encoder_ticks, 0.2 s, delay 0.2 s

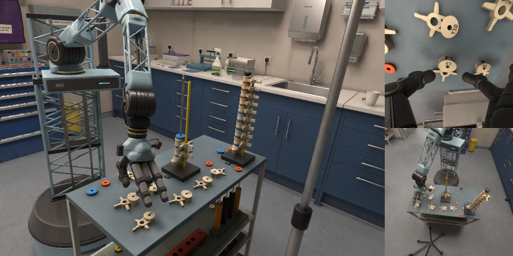R joints -27 57 -27 89 23 33 -20, 826 77 58, 13 -15 -98, 96 25 9, 55, tips 0 -40 163, 30 124 157, 0 38 165, -30 125 156. Torso joints 571. Camera 1521 -140 557, -79 49 -36, 50 86 6
1743,2699,1745,3062,2309,2426,1818,55,0,-40,163,30,124,157,0,38,165,-30,125,156,571

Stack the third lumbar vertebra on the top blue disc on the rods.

1748,2716,1754,3058,2312,2412,1818,54,0,-40,163,30,125,157,0,38,165,-30,125,156,571
